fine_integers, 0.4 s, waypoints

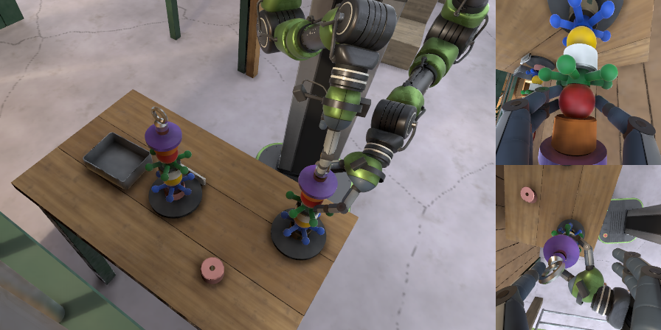R 460 4 326, 0 0 -100, -100 -4 0, 99, tips 0 -58 146, 12 58 147, -12 58 147. L 497 14 197, 45 -69 -56, 84 55 0, 43, tips 0 30 145, 12 -30 146, -12 -31 146. Base. Camera 945 -41 880, -57 -13 -81, -29 96 5
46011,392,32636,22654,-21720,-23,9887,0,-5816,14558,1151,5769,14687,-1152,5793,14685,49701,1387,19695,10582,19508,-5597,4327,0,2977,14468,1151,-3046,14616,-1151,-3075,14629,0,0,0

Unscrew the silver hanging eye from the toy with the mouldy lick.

46599,1933,32691,22701,-21697,-1,10180,0,-6131,14510,1152,5760,14674,-1151,5748,14665,49616,1423,19399,10438,19664,-5587,2869,0,1074,13879,1151,-1372,14232,-1151,-1491,14240,7,8,1
